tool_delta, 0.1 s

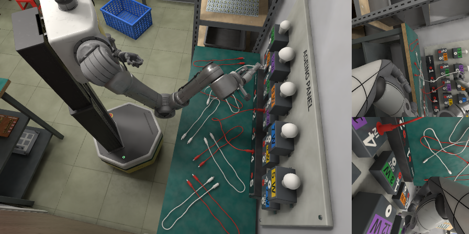R 331 731 599, 77 -23 60, 3 95 32, 0, tips 18 38 122, 19 61 124, 7 48 68, -12 46 60. L -252 990 843, 47 -27 -84, -84 -44 -33, 11, tips 16 -31 123, 18 -70 124, 7 -47 80, -11 -44 71. Base. Camera 1868, -2 90 45, 100 2 0

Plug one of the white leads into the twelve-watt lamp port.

R509502508501502501500t501513496i502488494m500499500r500500500 L500500500500500500500t500501500i500500500m500500500r500500500 B500500500
